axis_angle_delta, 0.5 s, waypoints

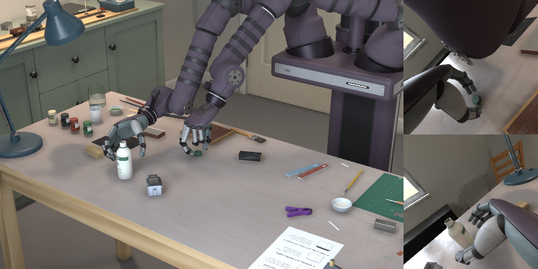R 848 -309 63, 71 55 -44, 61 -79 0, 74, tips 15 -6 141, 21 83 141, 4 83 141, -12 80 136, -27 82 121. L 639 -200 24, 0 0 -100, -95 33 0, 35, tips 15 -17 140, 23 -66 141, 6 -67 141, -9 -32 70, -22 -32 63. Camera 2007 874 889, -72 -55 -43, -61 79 -2

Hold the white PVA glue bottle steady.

right position: 0.0 0.0 0.0; gripper: 5.7; thumb: 0.0 1.2 -0.1; index: 0.0 -0.7 0.0; middle: 0.0 -0.7 0.0; ring: 0.0 -0.4 0.0; little: 0.0 -0.4 0.0
left position: 0.1 0.0 0.0; gripper: 3.5; thumb: 0.0 0.0 0.0; index: 0.0 0.0 0.1; middle: 0.0 0.0 0.0; ring: 0.1 0.0 0.0; little: 0.0 0.0 0.0
